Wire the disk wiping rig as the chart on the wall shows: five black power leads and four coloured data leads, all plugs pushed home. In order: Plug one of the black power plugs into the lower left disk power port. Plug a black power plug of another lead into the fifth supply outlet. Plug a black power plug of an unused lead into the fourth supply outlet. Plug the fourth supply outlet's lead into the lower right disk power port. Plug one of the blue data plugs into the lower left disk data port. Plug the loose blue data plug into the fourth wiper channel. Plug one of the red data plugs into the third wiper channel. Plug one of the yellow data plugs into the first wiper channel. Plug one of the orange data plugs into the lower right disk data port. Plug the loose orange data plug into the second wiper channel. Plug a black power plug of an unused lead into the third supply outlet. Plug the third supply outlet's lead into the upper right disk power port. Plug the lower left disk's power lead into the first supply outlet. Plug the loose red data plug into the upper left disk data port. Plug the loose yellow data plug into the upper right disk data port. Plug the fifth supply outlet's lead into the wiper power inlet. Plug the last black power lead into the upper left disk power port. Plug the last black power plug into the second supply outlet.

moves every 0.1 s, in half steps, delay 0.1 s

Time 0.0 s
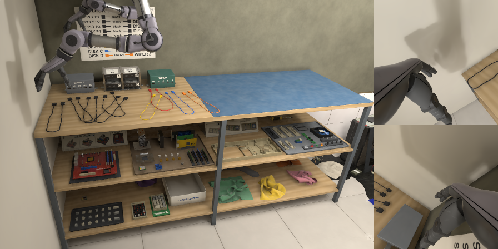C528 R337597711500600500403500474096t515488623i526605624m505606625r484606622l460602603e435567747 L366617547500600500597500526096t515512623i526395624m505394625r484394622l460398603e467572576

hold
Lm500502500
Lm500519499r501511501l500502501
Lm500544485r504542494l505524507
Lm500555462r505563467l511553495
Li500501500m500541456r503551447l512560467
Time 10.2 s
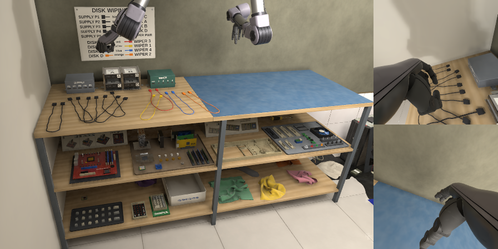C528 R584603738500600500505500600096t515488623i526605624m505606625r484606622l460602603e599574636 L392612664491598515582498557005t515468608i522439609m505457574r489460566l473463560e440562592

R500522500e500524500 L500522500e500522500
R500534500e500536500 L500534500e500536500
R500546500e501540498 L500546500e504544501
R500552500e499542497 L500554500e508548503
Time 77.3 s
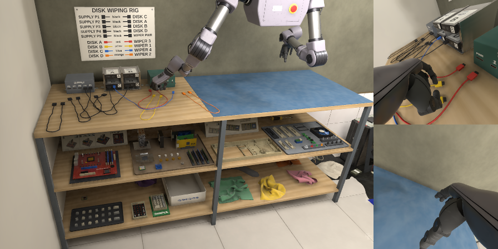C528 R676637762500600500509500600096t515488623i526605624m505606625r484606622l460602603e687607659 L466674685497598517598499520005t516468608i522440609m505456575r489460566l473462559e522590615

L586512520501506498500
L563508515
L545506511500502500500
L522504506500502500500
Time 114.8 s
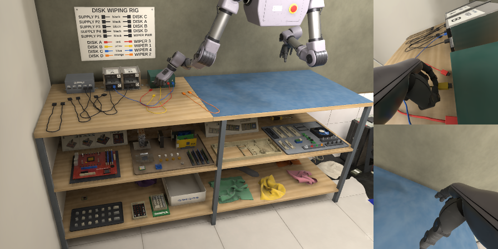C528 R676636762500600500509500600096t515488623i526605624m505606625r484606622l460602603e687607659 L465676708489598519578497563000t516456608i522445610m505455565r488458558l473461553e532607648

L496498514
L498498515
L497496520t501495498i500505497
L496494521502500501500t501495497m500500499r500500499l500499499
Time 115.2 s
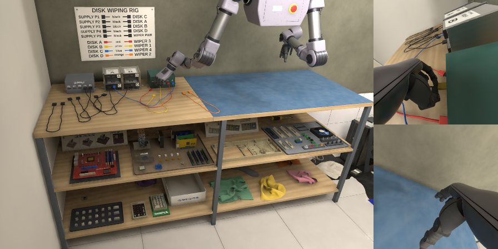C528 R676637761500600500509500600096t515488623i526605624m505606625r484606622l460602603e687607659 L464676711489598518578497563000t515456608i522445610m505455565r488458558l473461553e532607652

L496494521t501494497i499507496m500500498r500499499
Lt501494496i499509495
Lt501493496r500499499l500500499
Li499510495
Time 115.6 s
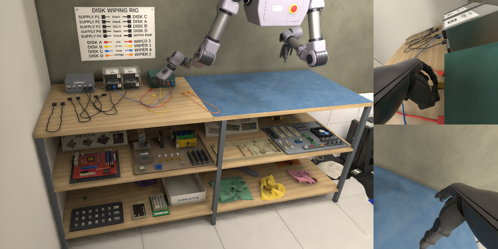C528 R676637761500600500509500600096t515488623i526605624m505606625r484606622l460602603e687607659 L464676711489598518577497564000t515455608i522444610m505455563r488457557l472460552e532607653

L497494520
L497494524
L494494529
L494492529i499510494
L495494520
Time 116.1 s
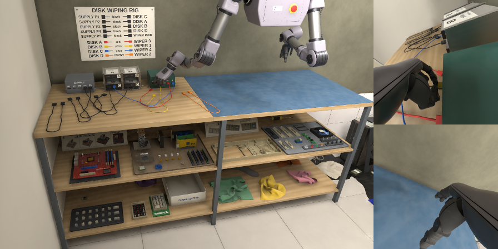C528 R676637761500600500509500600096t515488623i526605624m505606625r484606622l460602603e687607659 L464676713489598518577497564000t515455608i522444610m505455563r488457556l472460551e532608654

L495496511
L498498503
L499498494
L501500491
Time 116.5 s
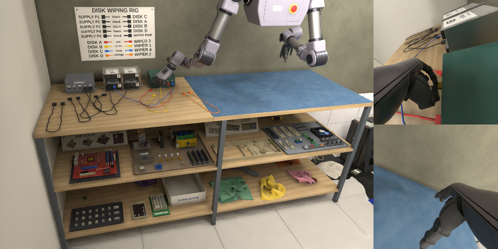C528 R676637761500600500509500600096t515488623i526605624m505606625r484606622l460602603e687607659 L464676713488598519577497563000t515455608i522444610m505455563r488457556l472460551e532607653

L501502491i499508496
Lt501496498i500506497
Lt501495498
Lt501494497i499507496
